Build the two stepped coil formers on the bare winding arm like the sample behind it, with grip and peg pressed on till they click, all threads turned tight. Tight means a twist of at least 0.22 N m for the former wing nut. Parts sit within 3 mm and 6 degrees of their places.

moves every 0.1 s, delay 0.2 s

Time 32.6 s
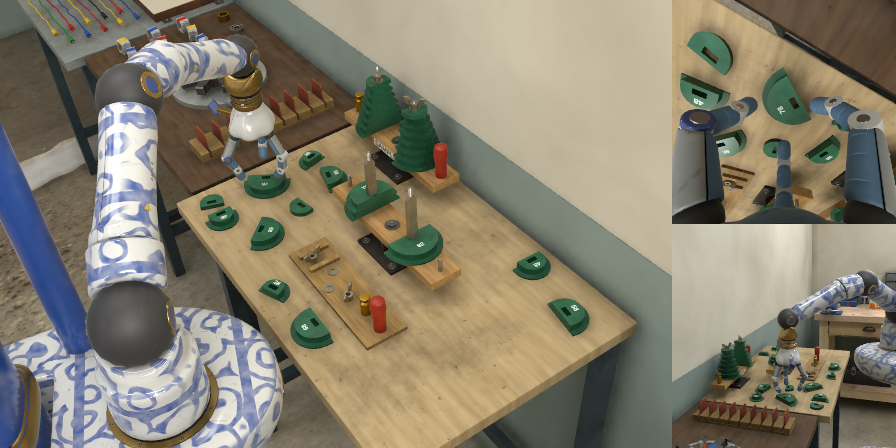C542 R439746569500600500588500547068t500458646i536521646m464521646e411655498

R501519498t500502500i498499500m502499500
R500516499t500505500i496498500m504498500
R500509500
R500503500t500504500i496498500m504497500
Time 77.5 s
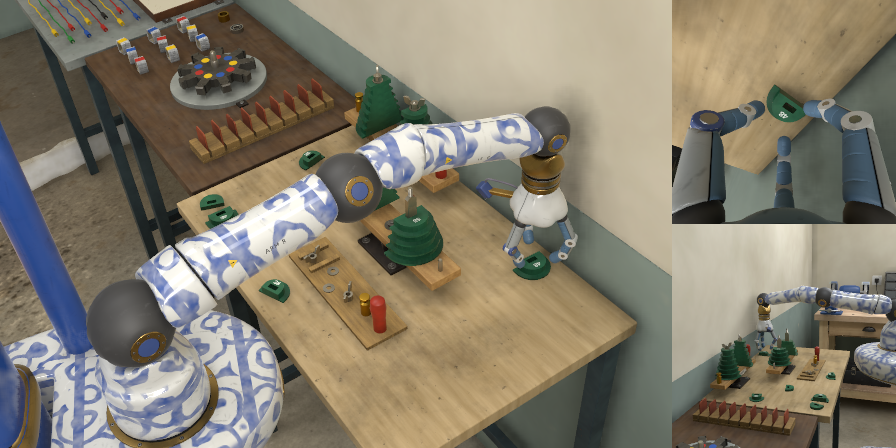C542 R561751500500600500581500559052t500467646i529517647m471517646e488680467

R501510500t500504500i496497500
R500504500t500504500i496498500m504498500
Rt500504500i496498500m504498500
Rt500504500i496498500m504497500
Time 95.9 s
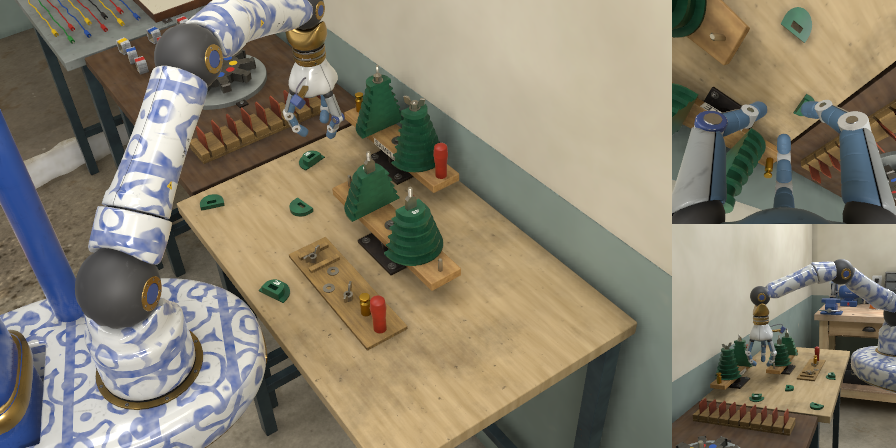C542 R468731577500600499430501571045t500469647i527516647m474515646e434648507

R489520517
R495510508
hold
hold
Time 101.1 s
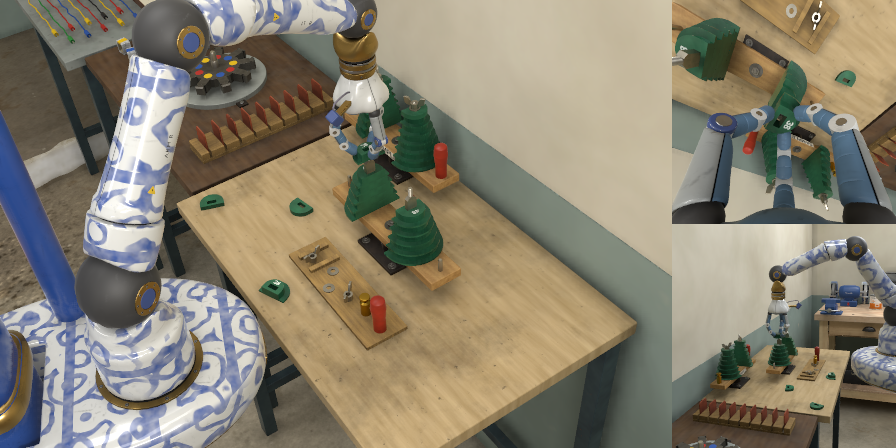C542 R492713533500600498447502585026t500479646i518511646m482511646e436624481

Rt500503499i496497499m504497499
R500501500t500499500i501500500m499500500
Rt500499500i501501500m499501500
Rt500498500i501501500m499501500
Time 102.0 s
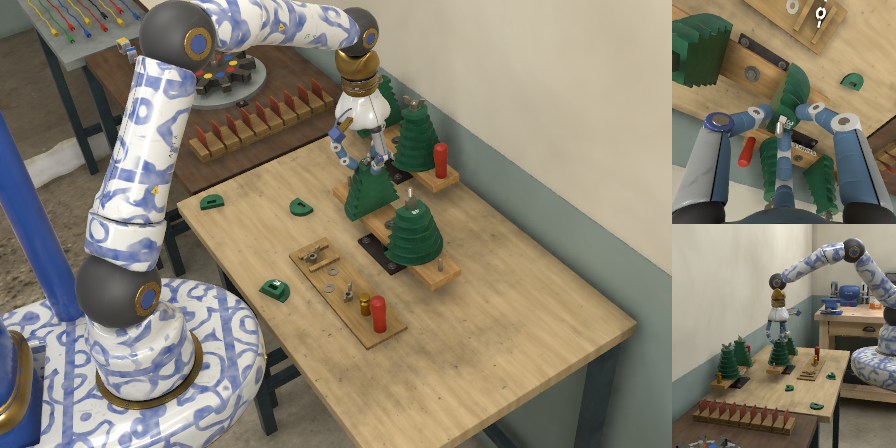C542 R492719533500600498447502585034t500475647i521512647m478513647e438626483

hold
hold
R500489500
R499475499
R497459497500502500500
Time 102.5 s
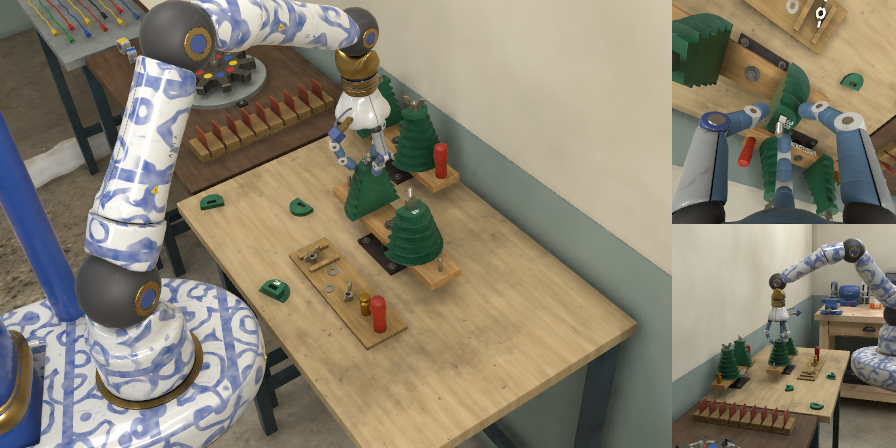C542 R492719533500600498447502585039t500472647i524514647m476514647e438626483

R493452493500506500500t500498500i502501500m498501500
R478470480500517500500t500497500i503501500m497501500
R465497468500528500500
R461522465500531500500
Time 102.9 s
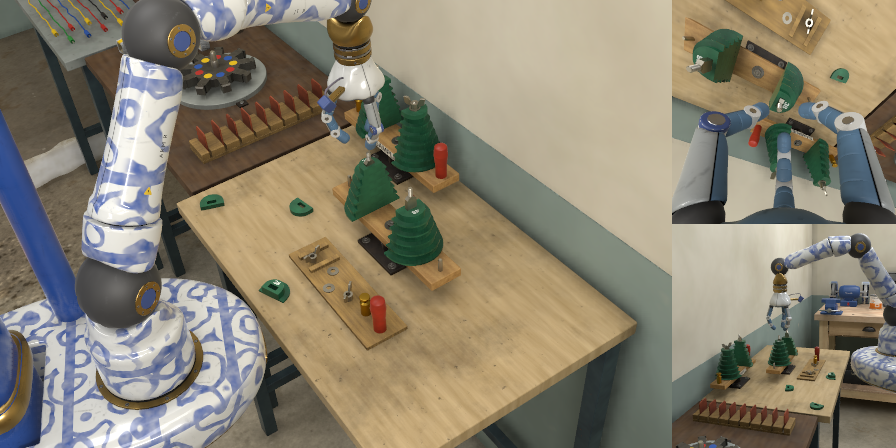C542 R490702531501600499454501589041t500472647i524514647m476514647e434621478

R464539468500529501500
R466545469500527501500
R466545469500527500500
R466545469500527500500e489497496
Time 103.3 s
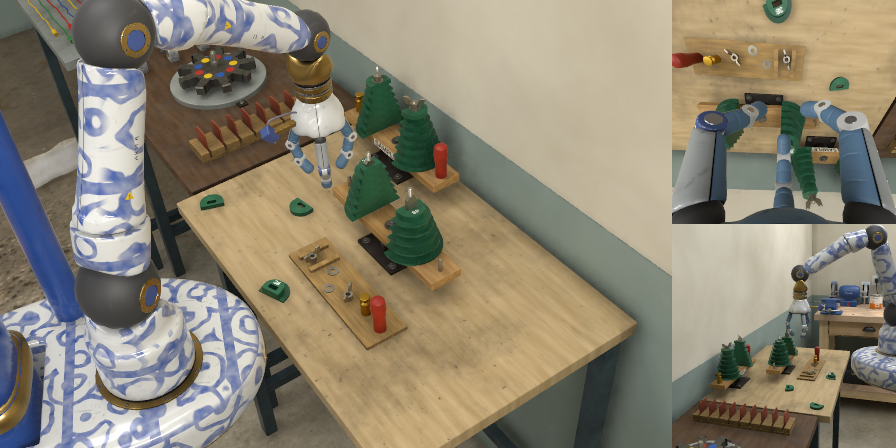C542 R471716515500600500501500600045t500470647i526515647m474515647e422613465

R467545470500527501500
R468543471500526501500
R470539473500523500500
R477530479500518500500
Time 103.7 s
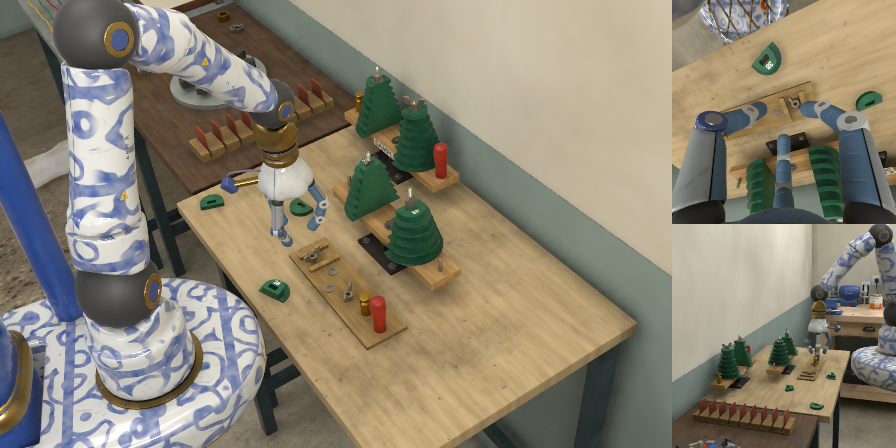C542 R458734504500600500536500593045t500470647i526515647m474515647e419612464

R485519487500511500500
R493509493500505500500
R498502497500502501500
hold
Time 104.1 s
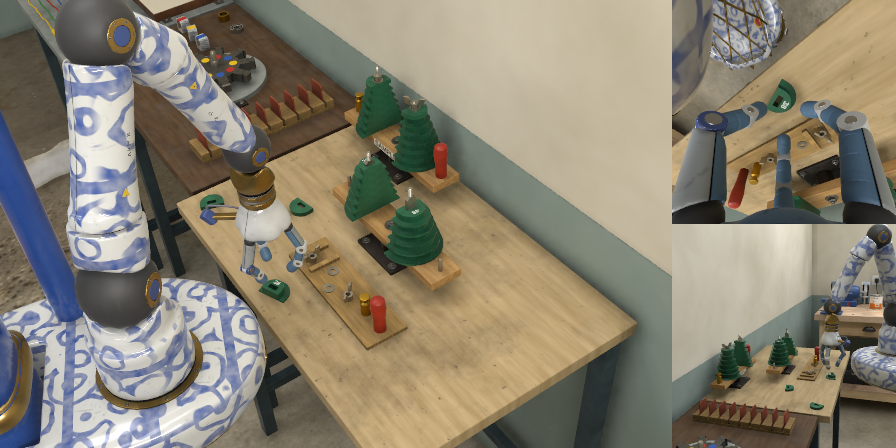C542 R448745497501600500557500582045t500470647i526515647m474515647e419613467

hold
hold
R500507500
R500515500
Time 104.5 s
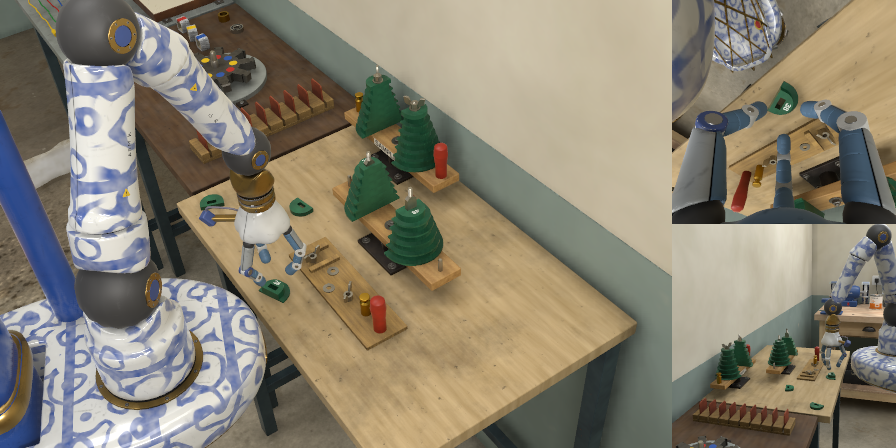C542 R448745497500600500558500582045t500470647i526515647m474515647e419613467

R500520500
R500521500t500504500i496498500m503499500
R500516500t500506500i495497500m504498500
R500509500i495497500m504498500
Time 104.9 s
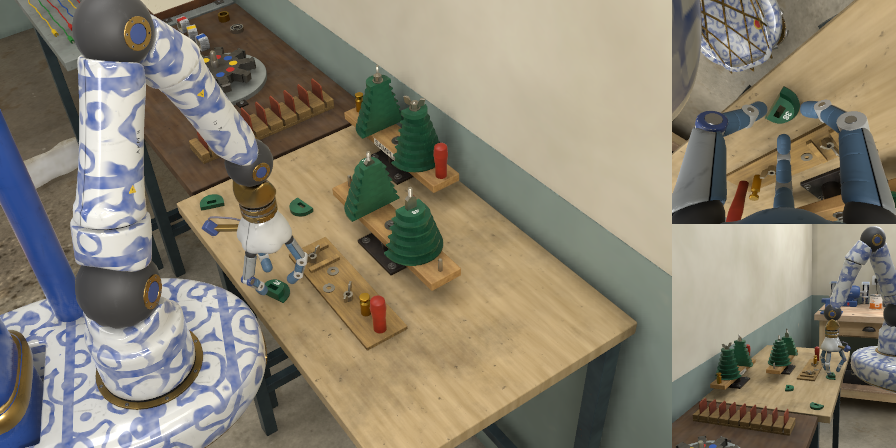C542 R448752496500600500558501582045t500470647i526515647m474515647e422615473

R499503499t500506500i495497500m504497500
R500501499t500506500i495497500m504498500
R500500500t500506500i495497500m504498500
Rt500501500i499500500m504498500
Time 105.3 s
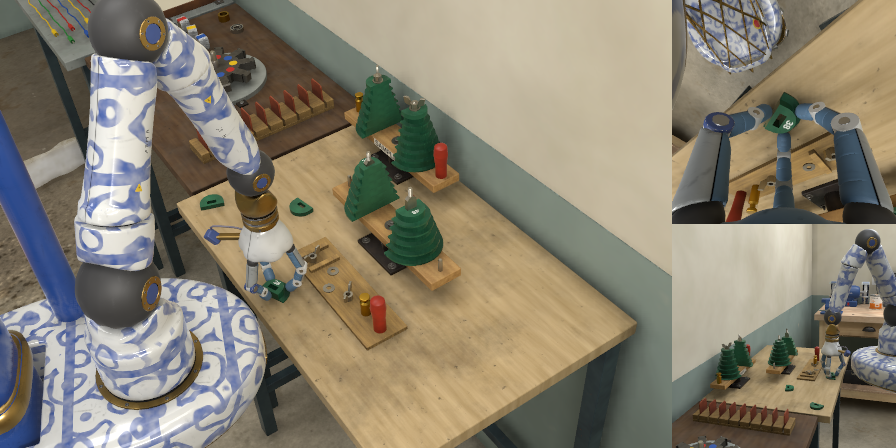C542 R448756496500600500557500582032t500477647i521511647m478512647e425618477

Rt500504498i495497497m504498498
Rt500509496i489493494m510494495
R500498500t500513494i484490491m514492492
R501489500500501500500i485491492m514492493
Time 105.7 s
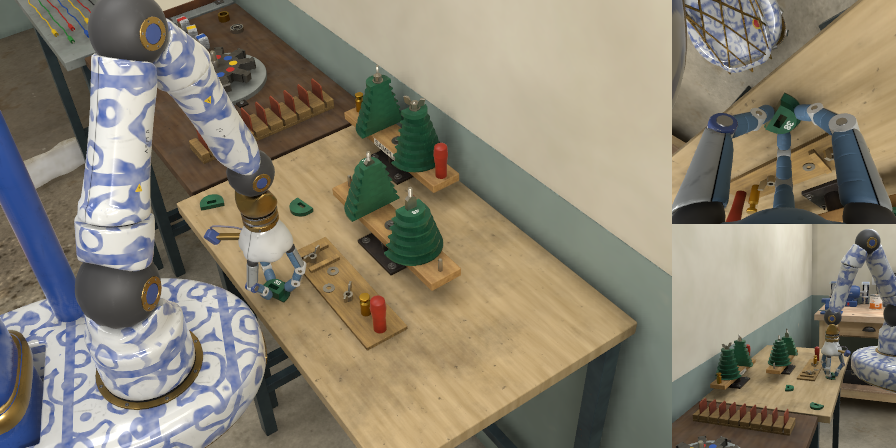C542 R448756497500600500557500582028t500479647i519511647m480512647e425618476

R505479500500504500500i486491493m513492494
R515469501500514500500
R527463502500525500500i485491493m513492494
R535463502500532500500t500514494i483490491m515491492
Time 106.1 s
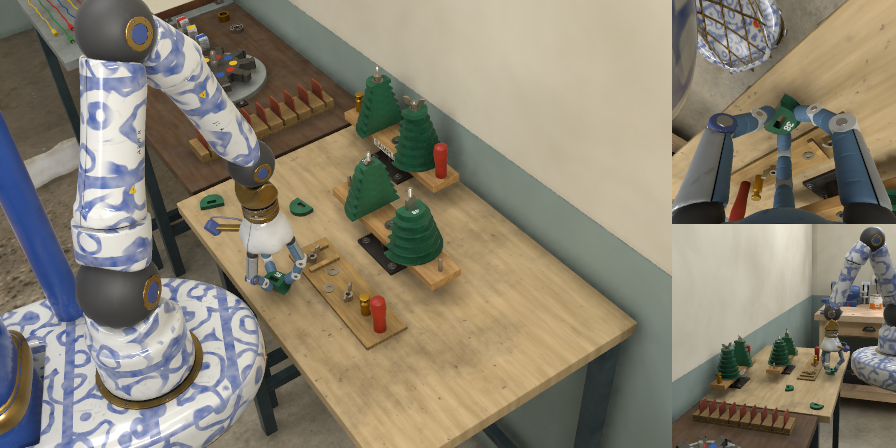C542 R450749496500600500562500579026t500480646i518511646m481511646e422616473

R540465503500536500500
R542466504500538500500
R542467503499538499500i484489492e501501504
R542467503499538499500e501503509
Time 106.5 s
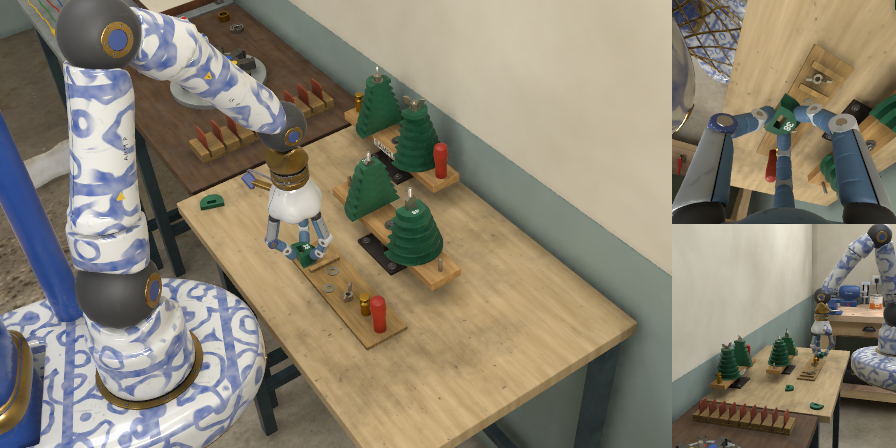C542 R465733497499600501592500540026t500480646i518511646m481511646e420612465

R542467504500538500500
R542467503500538500500
R542467503500537499500
R541467503500538499500
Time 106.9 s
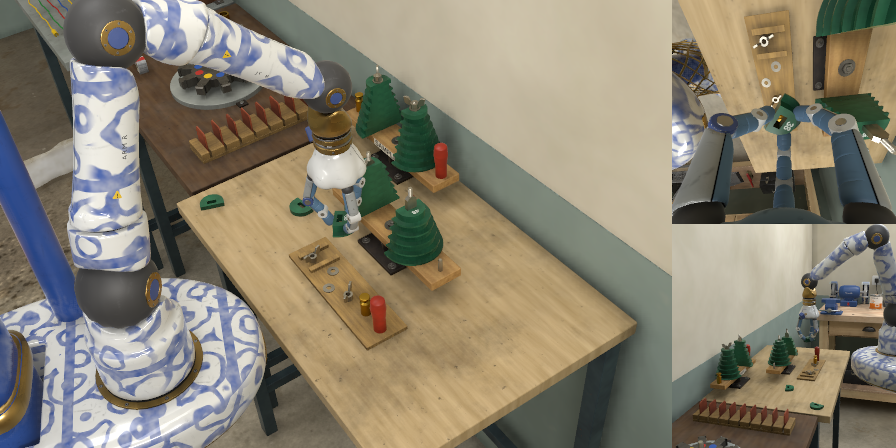C542 R483719498499600500599501484026t500480646i518511647m481511646e421613467

R541469503500538500500
R541474503500537500500
R538483503500533500500
R525500502500522499500e514516519
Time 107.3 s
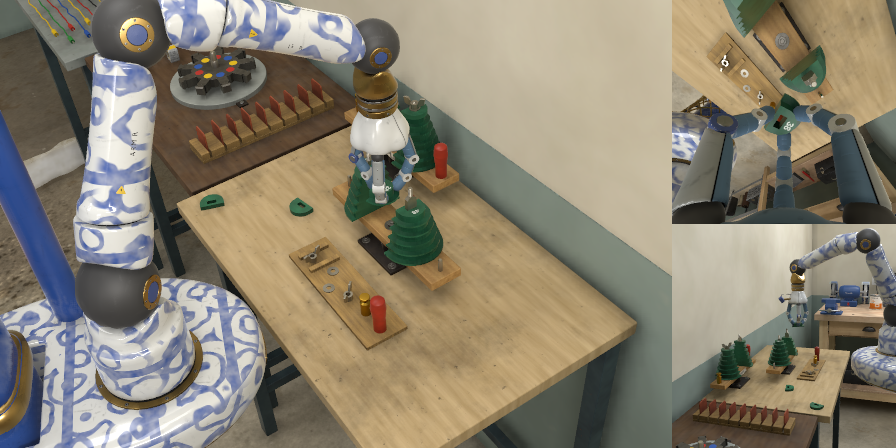C542 R503704498499600500570500428026t500480646i518511647m481511646e429619477

R511514501500510499500e507510513
R502512501e502504506
hold
R500501500i484488491
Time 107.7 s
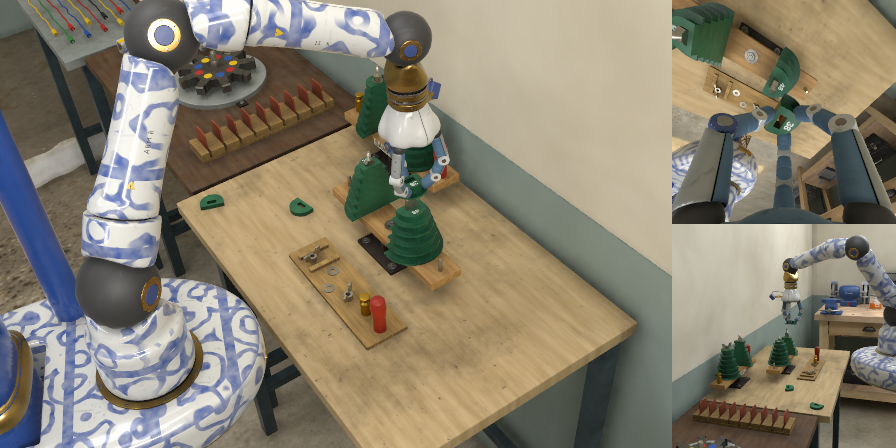C542 R510706499500600499553500415026t500480646i518511647m481511646e434624482

hold
hold
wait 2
R499502508501500500500
R499504516502500500500
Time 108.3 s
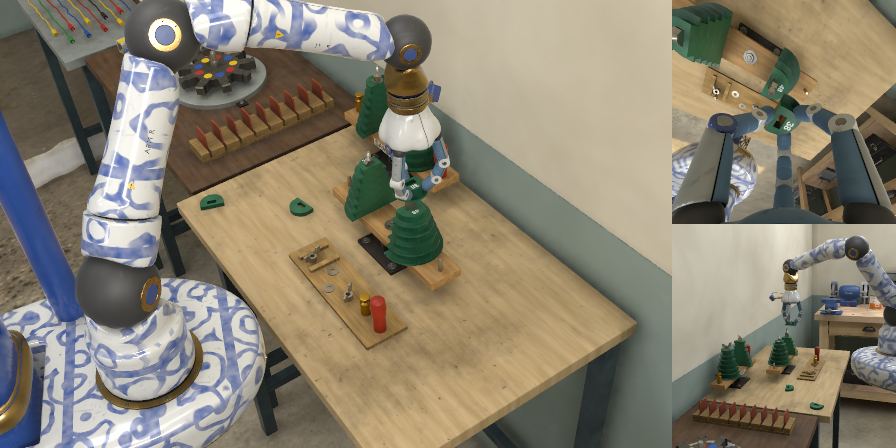C542 R510706499500600500553500415026t500480646i518510647m481511646e433624482

R500506516
R500507510501500499500
R500509504
R500510501
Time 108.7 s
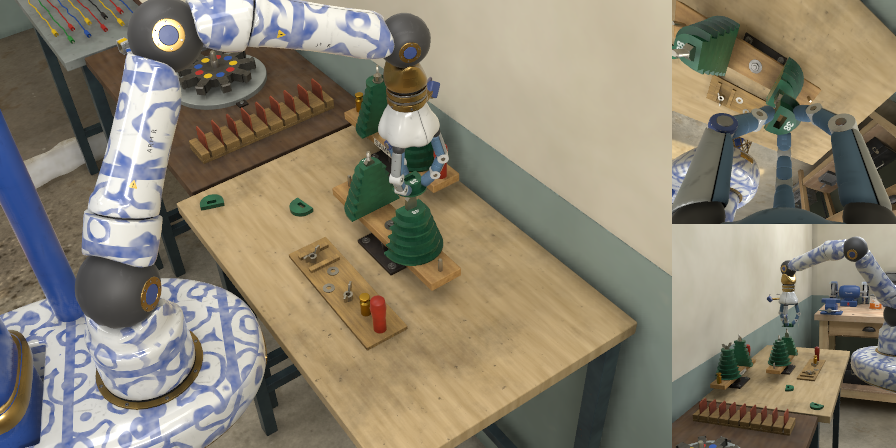C542 R510708504500600501553501415026t500480646i518510647m481511646e434625484

R500518500
R500524500
R499521499i484488491m514490493
R500514499t500510496i488491494m511492495
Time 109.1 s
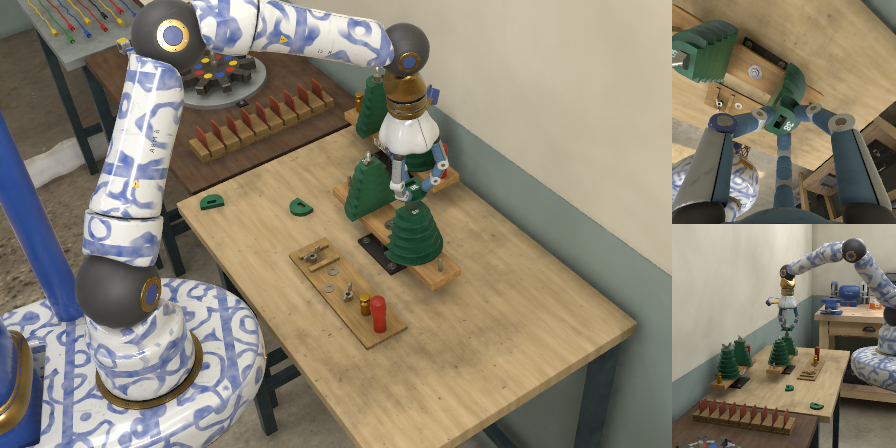C542 R510713505501600502553501415026t500480646i518510647m481511646e435626486

R500506500t500504499i496497499m504497499
Rt500499500i501500500m500501500
R499500500i501501500m499501500
Rt500498499i501501499m499501499
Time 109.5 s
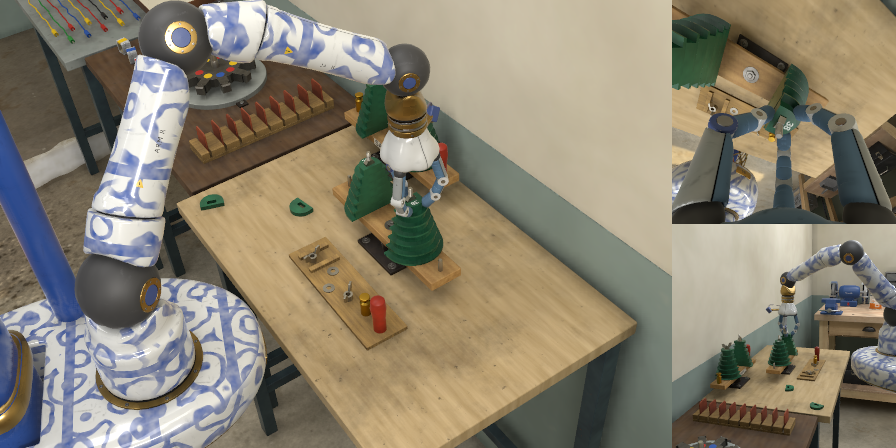C542 R510720505501600502553501415027t500479647i518510647m481511646e436628487

Rt500498499i502501499m498501499
Rt500495500i505503500m496502500
Ri504502500m495502501
Rm497501501
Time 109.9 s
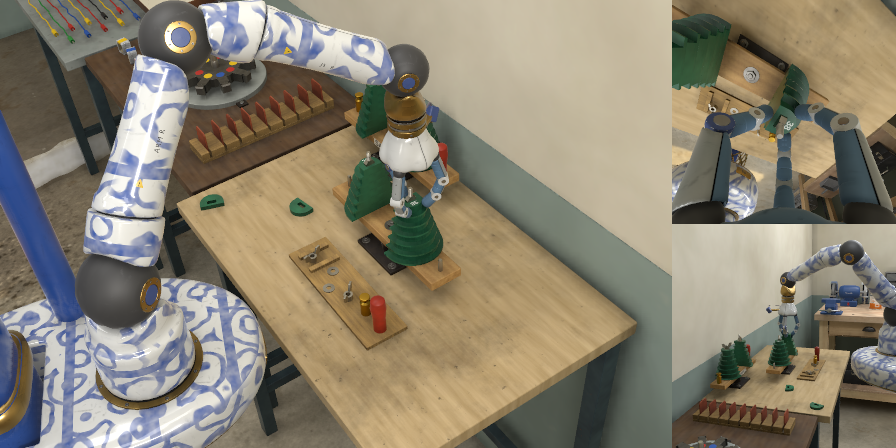C542 R510720505501600502553501415031t500477646i520512647m479513646e436628487

Rm500500501
hold
Rm501500500
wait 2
R500490500
R500478500
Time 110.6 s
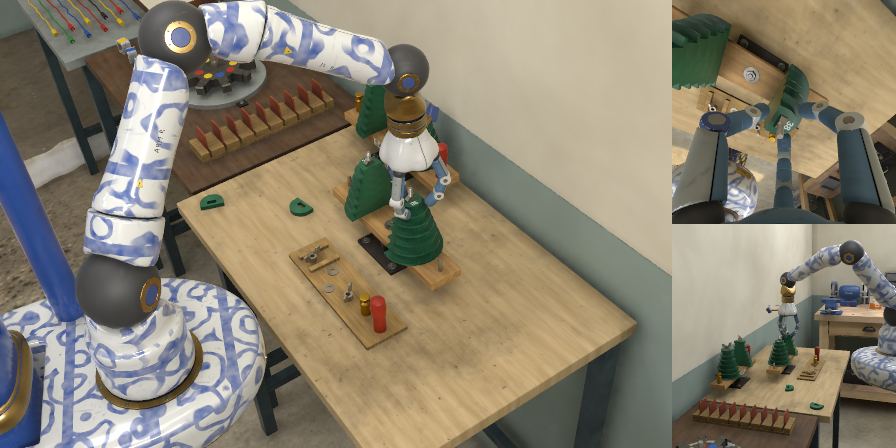C542 R510720505501600502553501415039t500473647i524514647m476514647e436628487

R499463501500499500500
R495455504500498500500t500497500i502501500m498501500
R479462515499493500500t500494500i505503500m495503500e482490493
R464476528499488501500
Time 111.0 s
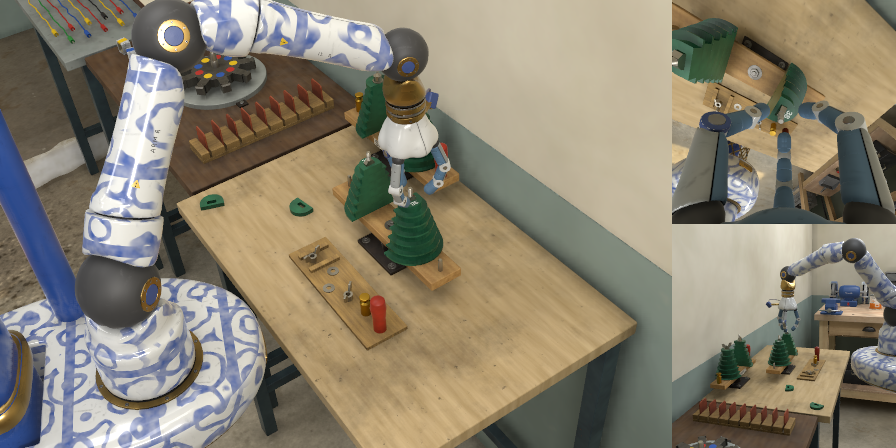C542 R510711505501600502554501416039t500473647i524514647m476514647e434625484

R455488535499485501500i503502500
R453495536499484500500
R454504536500484500500
R455514535500484501500
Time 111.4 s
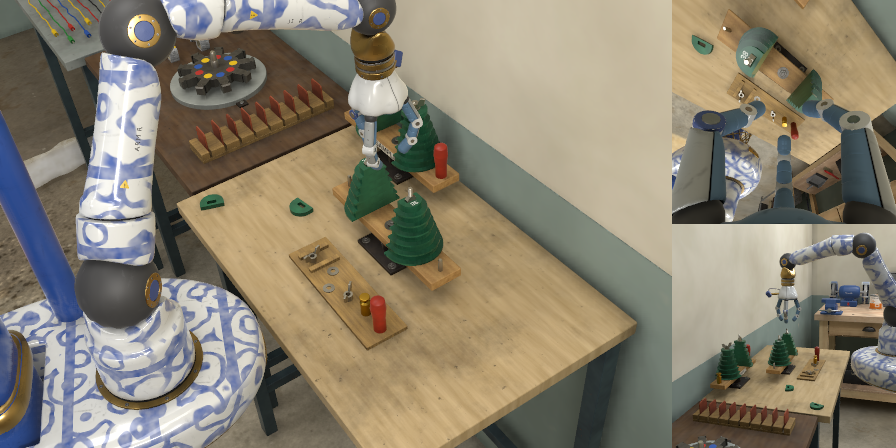C542 R497699516501600501566500425050t500467647i529516647m472517647e425621482

R461529530500486501500
R466541525500488501500
R471546522500490500500
R473548521500491500500e491515522
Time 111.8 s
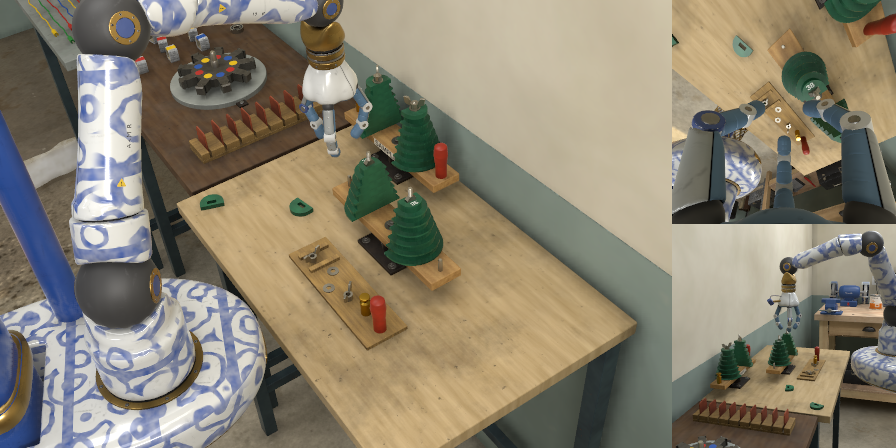C542 R479706531501600501582500443051t500467647i529516647m471517647e417621483

R473549521500491501500e491517524
R474549520501491500500
R475547519501491500500
R477542517500492500500
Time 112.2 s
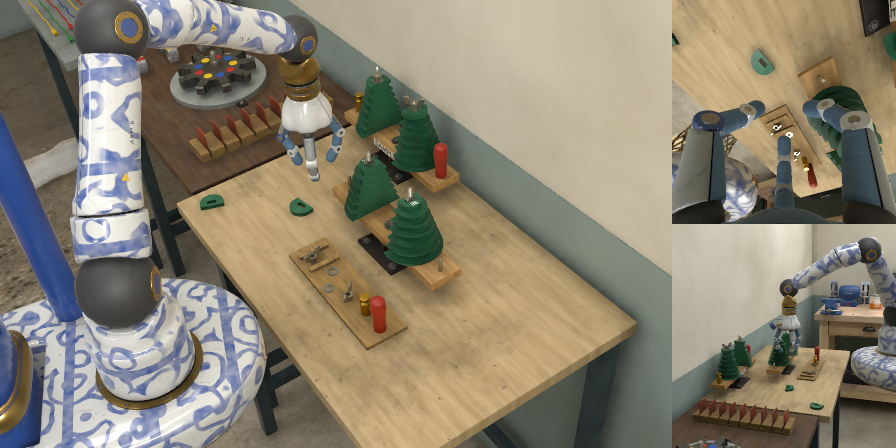C542 R467726541500600499589500455051t500467647i529516647m471517647e414627493

R482531513500494500500
R489520509501496500500
R494510504
hold
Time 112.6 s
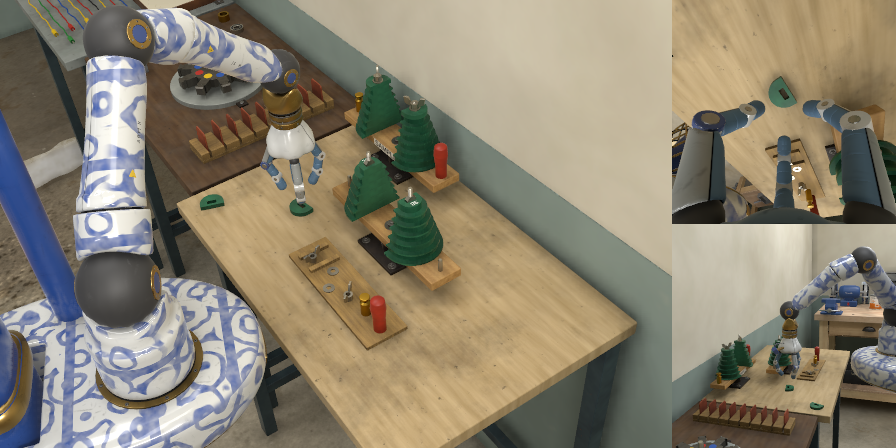C542 R458744549500600499594499466051t500467647i529516647m471517647e412635501

hold
hold
hold
hold
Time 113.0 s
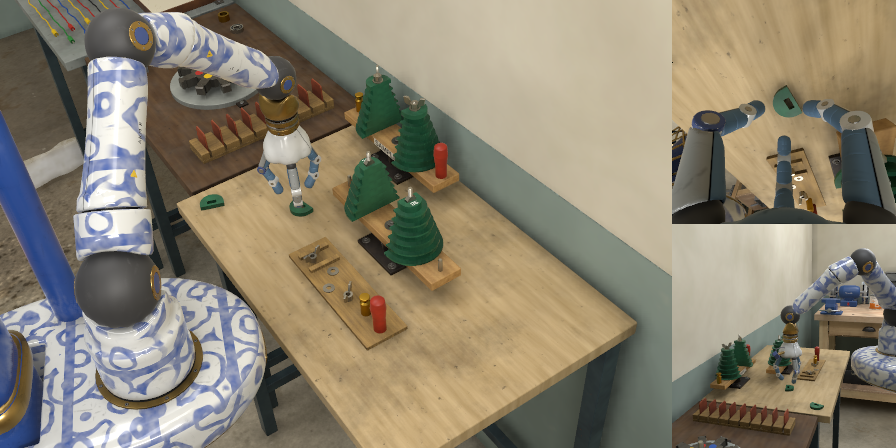C542 R456747550500600500595500468051t500467647i529516647m471517647e412636502

hold
R501506500500499500500
R501514499
R500519499
R500520499
R500515500
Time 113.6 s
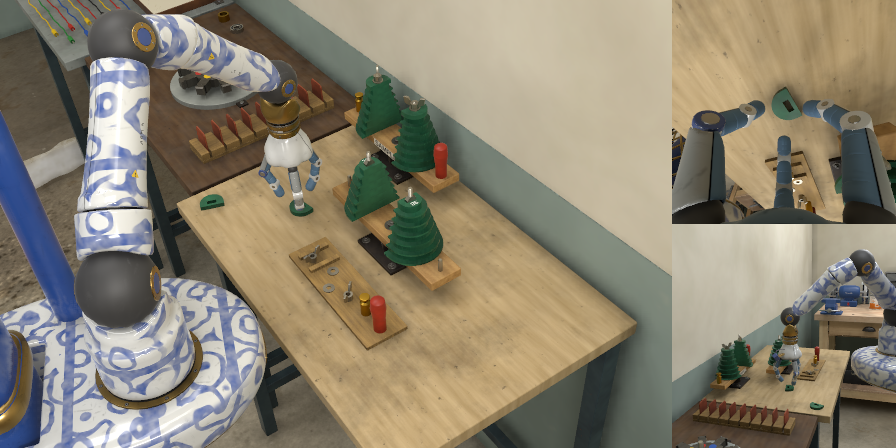C542 R456750550500600500595500468051t500467647i529516647m471517647e413637504

R500508500t500503500i497499500m503498500
R500504500t500506500i495498500m504497500
Ri496497500m504497500
Rt500506500i496497500m504497500
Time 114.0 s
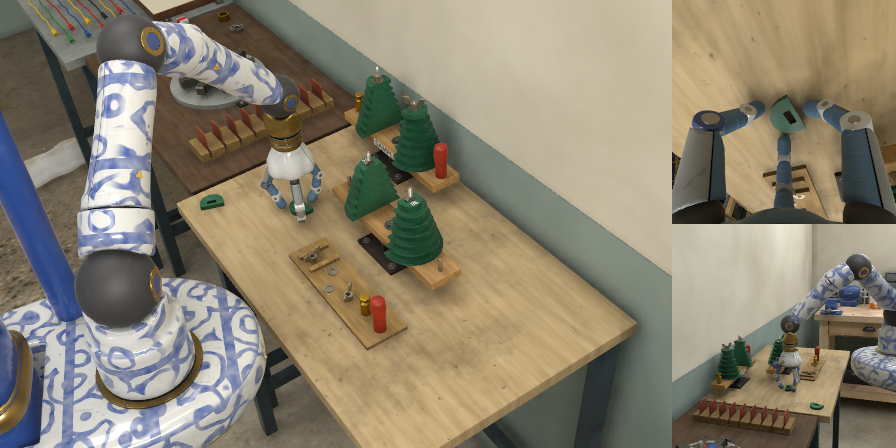C542 R456756550500600500595500468050t500467647i528516647m472517647e414641506

Rt500506500i496497500m504497500
Rt500506500i495498500m504497500
Rt500506500i495498500m504497500
R501502499500500500500t500501500i499500500m505498500
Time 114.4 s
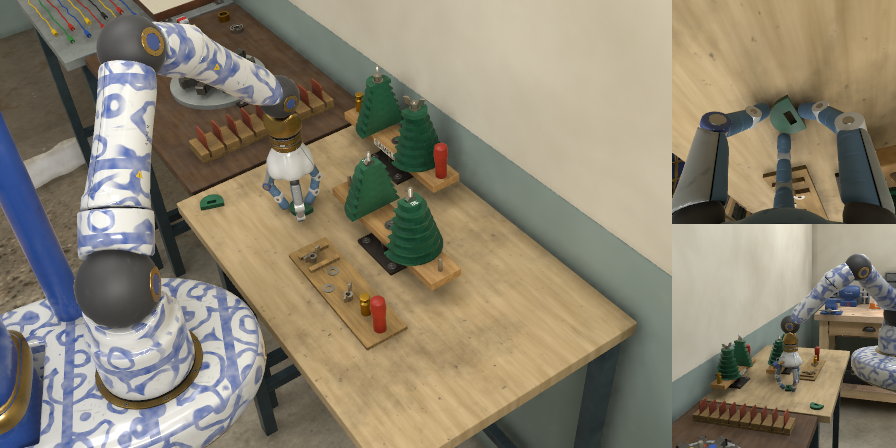C542 R456756550500600500595500468037t500475647i523513647m476514647e414641506

Rt500504498i495497498m505498498
R501501499t500509496i489493495m511494495
R502492499500499500500t500515493i483490491m516492492
R504480497500497500500t500514494i482490491m516491492
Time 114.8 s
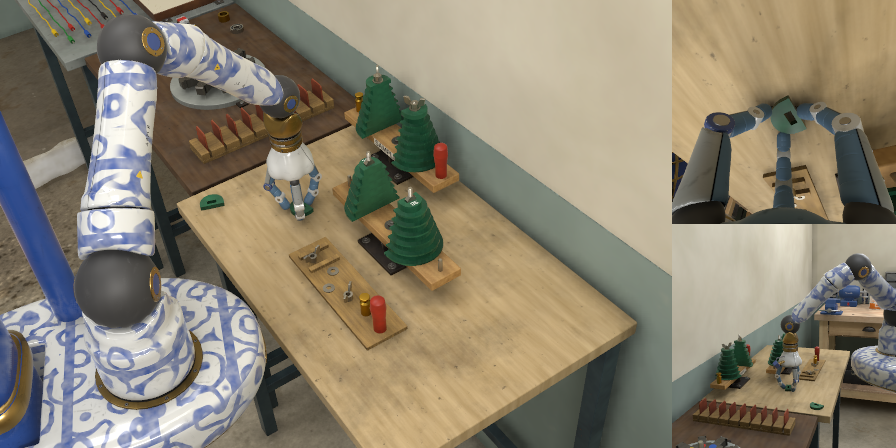C542 R456756550500600500595500468035t500475647i522513647m478512647e414641506

R513466490500491500500
R521457483500486500500e506477478
R528453479500483500500
R530451478499480500500m516492493
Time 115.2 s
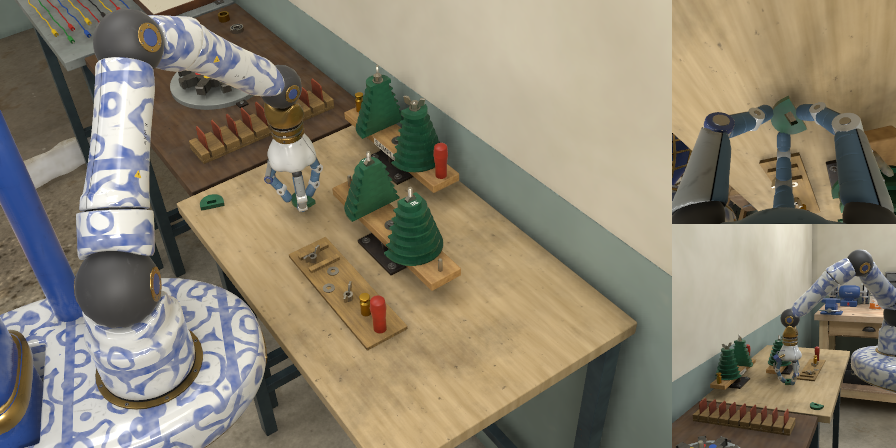C542 R460746547500600500597500478032t500477646i521513646m479512646e416633499

R532451477499479500500
R533451476499479500500
R533453475499479499500
R535457474499477499500
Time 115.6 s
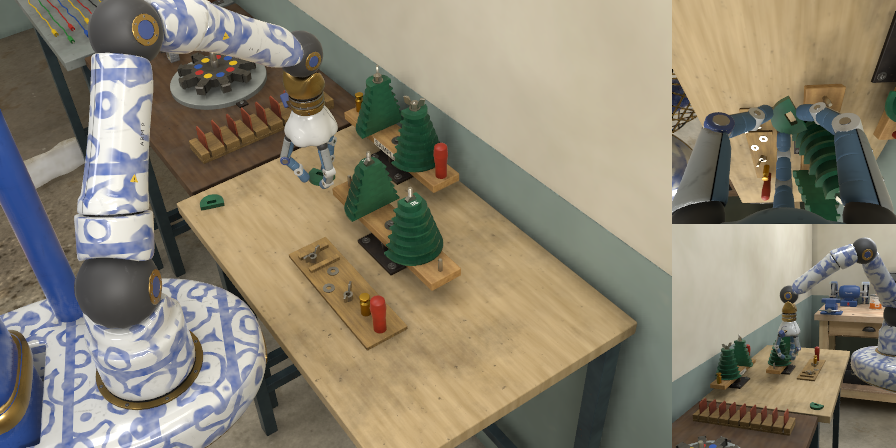C542 R471728538500600501600500503032t500477646i521513646m479512646e420625490

R541468470499474500500
R546480466499471500500
R550491463499468500500i483489491m516493493
R549497463500467500500
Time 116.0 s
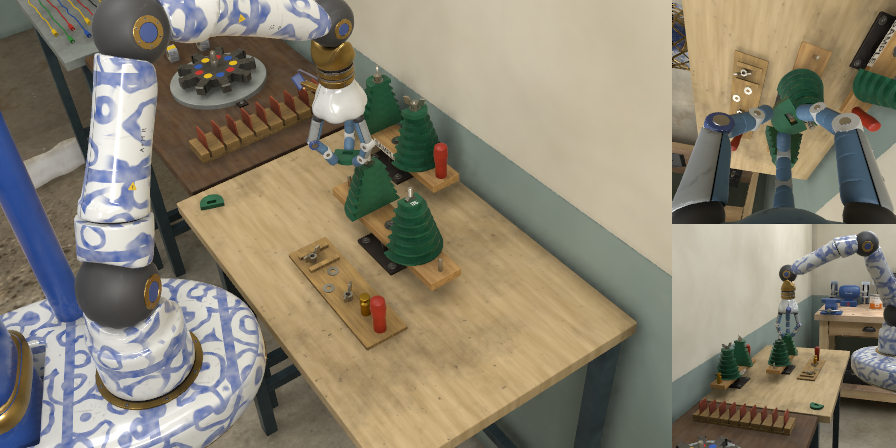C542 R488709524500600500590500543032t500477646i521513646m479512646e429619477

R547500465500469500500e526506496
R542501468500472500500
R531501477500479499500
R521501484499486499500
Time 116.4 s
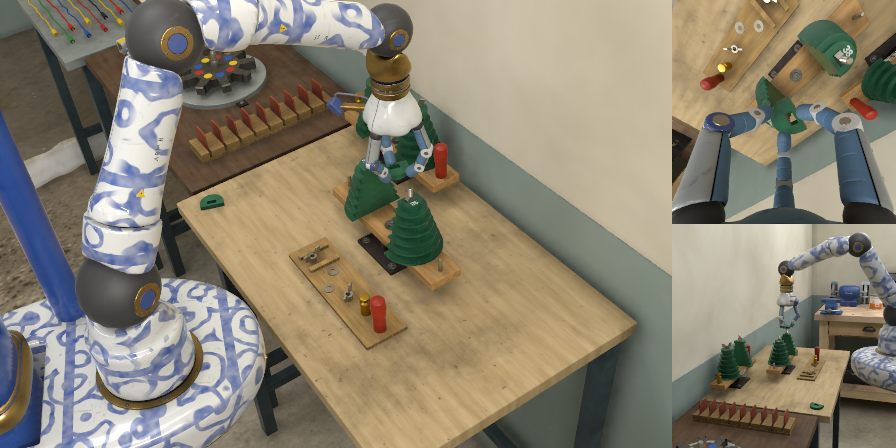C542 R506707509499600500565500576032t500477646i521512646m479512646e438621475

R509500493
hold
R500500500
hold
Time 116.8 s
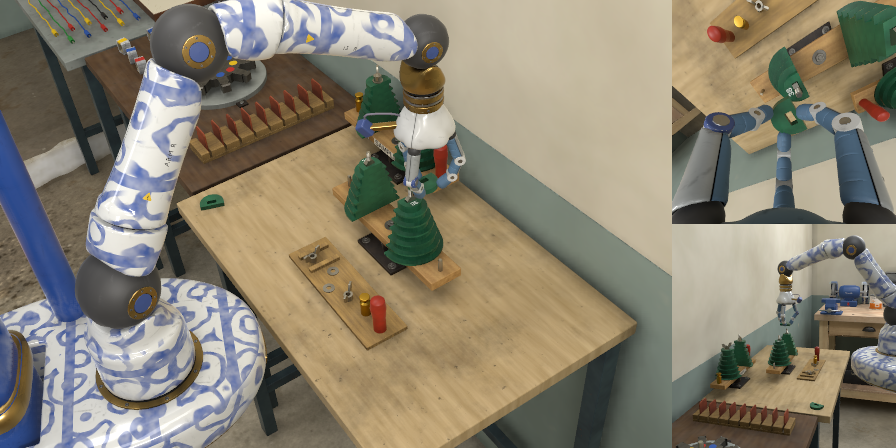C542 R516708502499600500547501588032t500477646i521512646m479512646e444623473

hold
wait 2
R493501503501500501500
R487502505502500501500
R486503504502500501500
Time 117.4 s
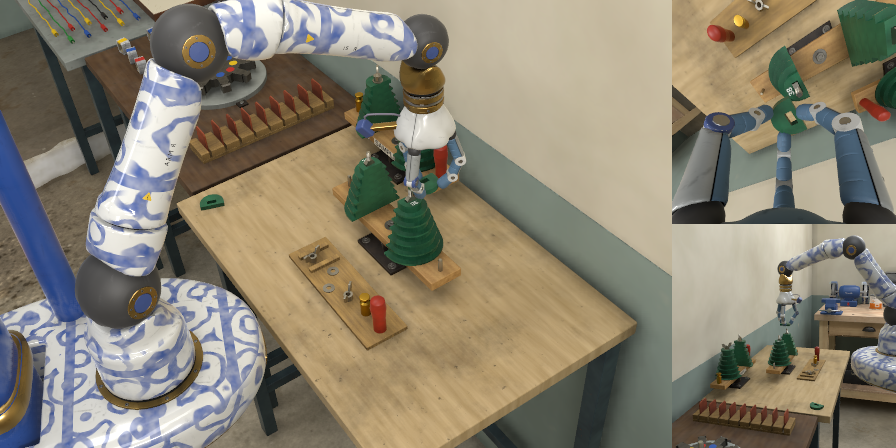C542 R515708502499600500547500588032t500477646i521512646m479512646e443623473

R490504503
R495505502501500501500
R498507501
R500511500
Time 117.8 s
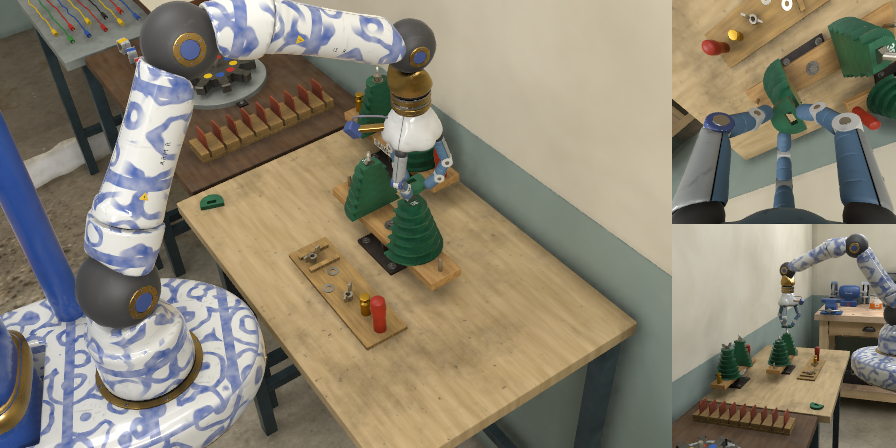C542 R510710504498600502547499588032t500477646i521512646m479512646e441621472

R500514500
R500513500
R500509499t500509497i487492494m512494495
R500505499t500503499i495497498m504498499
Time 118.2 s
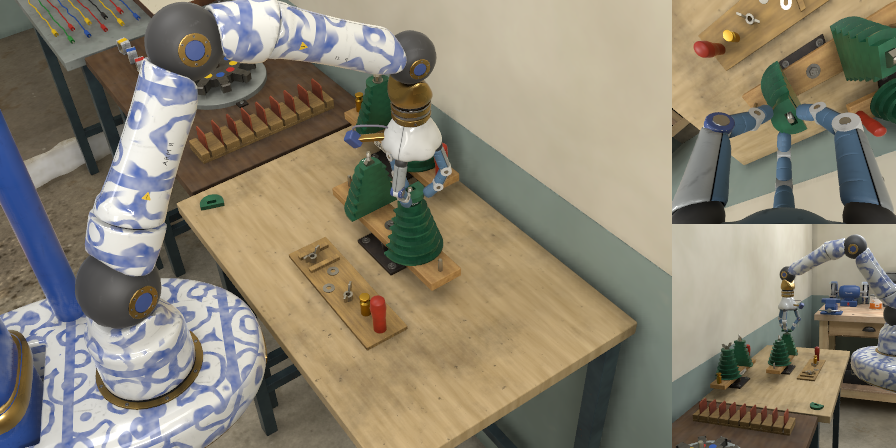C542 R510715504498600502547499588032t500477646i521512646m479512646e442622473

R500502500t500499500i501500500m499500500
Rt500499500i501501500m499501500
Rt500498500i501501500m499501500
Rt500498500i502501500m498501500
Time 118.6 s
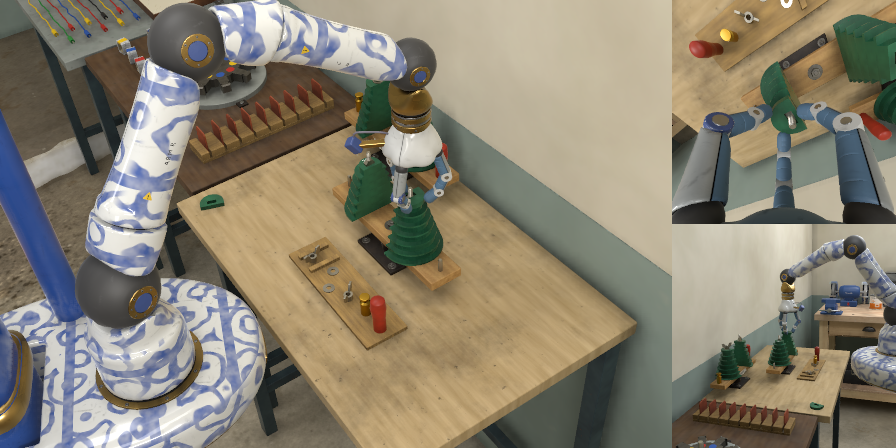C542 R510717504498600503547499588035t500476647i522513647m478513646e443623474

Rt500495500i504502500m496502500
Ri503502500m496502500
Rm498501500
Rt500498500
hold
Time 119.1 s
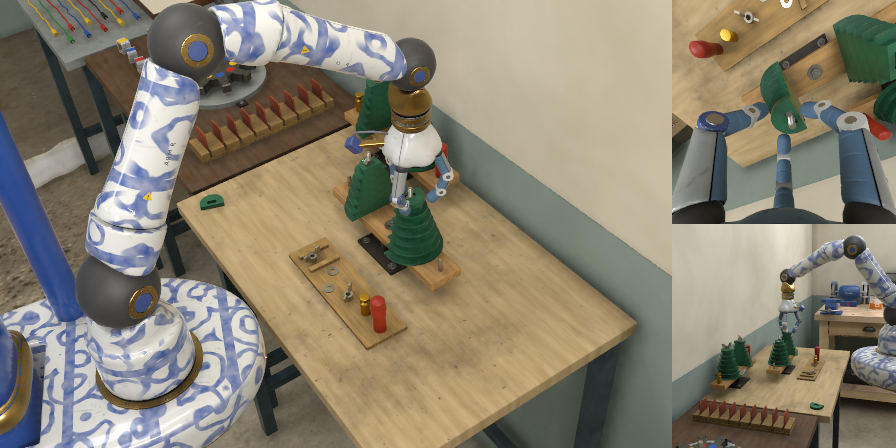C542 R510717504498600503547499588045t500470647i526515647m474515646e443623474

hold
R500488500
R498476501500499500500
R488467506500497500500
R476466512499495500500t500498500i502501500m498501500
R461481521499493500500
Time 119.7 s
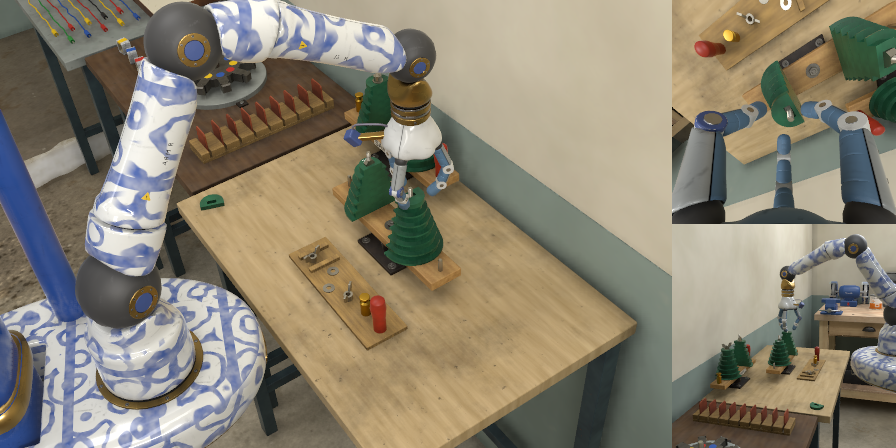C542 R509710504498600503546499589045t500469647i526516647m474515646e440620471

R450501527500490500500t500498500
R445513530500489500500
R445518529500489500500e478496502
R445522529500489500500
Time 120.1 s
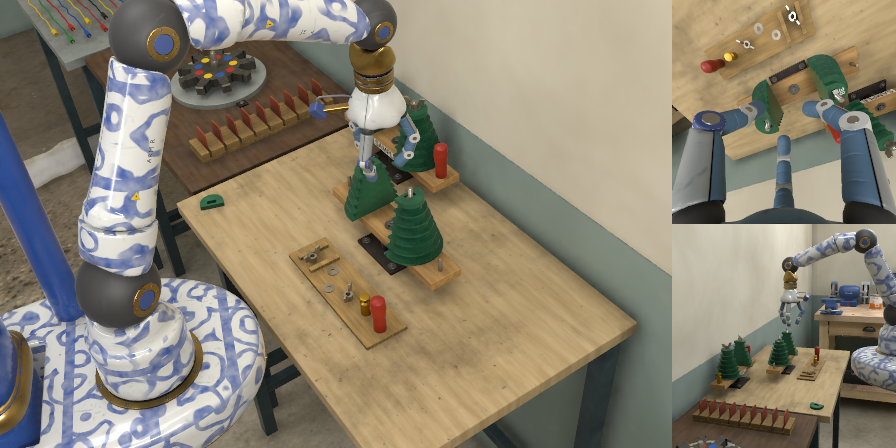C542 R495704513498600502537499593049t500467647i528516647m472516646e432616469

R446524529500490500500
R448526528500490500500
R448527527500490500500
R449527527500490500500
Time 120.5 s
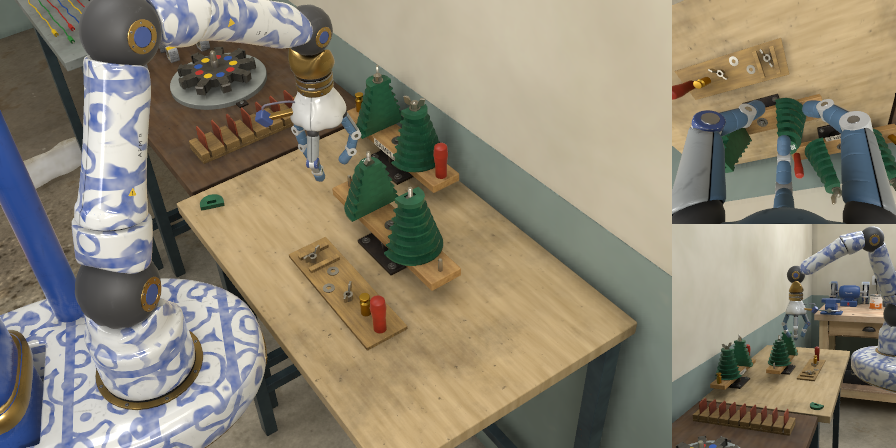C542 R469715528499600501519499598050t500467647i528517647m472516646e422616473

R448528527500489500500
R448529527501489500500
R448529527501490500500
R448528527500490500500e482516526
